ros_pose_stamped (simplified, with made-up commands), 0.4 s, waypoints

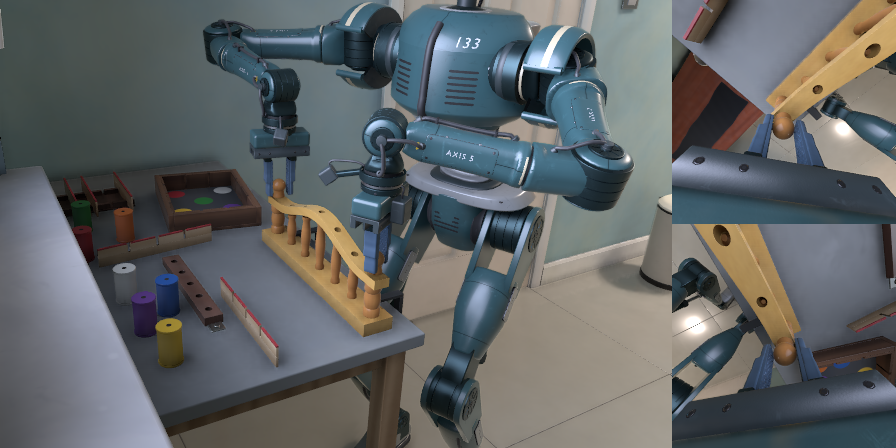R 330 -210 118, 0 0 -100, 85 -53 0, 31. L 458 124 124, -2 -1 -100, -98 -19 2, 29. Base. Camera 1214 630 586, -72 -56 -41, -63 77 5
right_pose: {position: {x: 0.3302, y: -0.2098, z: 0.1182}, orientation: {x: -0.875, y: -0.484, z: 0.000, w: 0.002}}
right_gripper: {position: 0.0309}
left_pose: {position: {x: 0.4582, y: 0.1243, z: 0.1244}, orientation: {x: 0.772, y: -0.635, z: -0.005, w: 0.008}}
left_gripper: {position: 0.0292}
base: {forward: 0.0000, left: 0.0000, turn_left: 0.000}

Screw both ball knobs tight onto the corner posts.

right_pose: {position: {x: 0.3306, y: -0.2100, z: 0.1171}, orientation: {x: -0.898, y: -0.440, z: -0.001, w: 0.001}}
right_gripper: {position: 0.0233}
left_pose: {position: {x: 0.4578, y: 0.1241, z: 0.1234}, orientation: {x: 0.741, y: -0.672, z: -0.005, w: 0.008}}
left_gripper: {position: 0.0233}
base: {forward: -0.0002, left: 0.0000, turn_left: 0.000}
